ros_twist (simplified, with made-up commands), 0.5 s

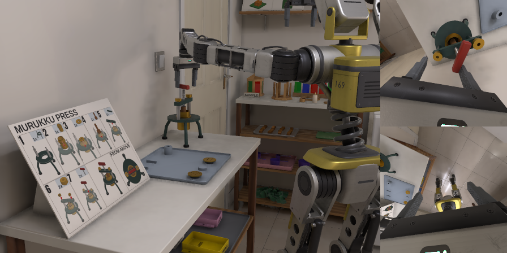R 402 -44 504, 0 0 -100, 0 -100 0, 110. L 576 398 247, 7 2 -100, -31 95 0, 76. Base. Camera -1138 888 486, 93 -28 -23, -29 -96 0

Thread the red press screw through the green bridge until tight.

right_twist: {linear: {x: 0.000, y: 0.000, z: 0.000}, angular: {x: 0.00, y: 0.00, z: 0.00}}
right_gripper: {position: 0.110}
left_twist: {linear: {x: -0.054, y: 0.032, z: -0.003}, angular: {x: -0.03, y: 0.11, z: -0.01}}
left_gripper: {position: 0.034}
cmd_vel: {linear: {x: 0.000, y: 0.000}, angular: {z: 0.000}}
